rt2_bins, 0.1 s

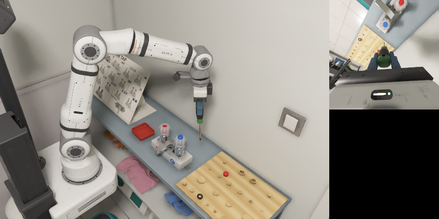R 477 -245 1167, 5 -6 -100, 74 67 0, 31. Base. Camera -249 -807 1873, 54 57 -62, 74 -68 2

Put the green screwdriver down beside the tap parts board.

0 131 109 122 125 127 117 190 128 128 128
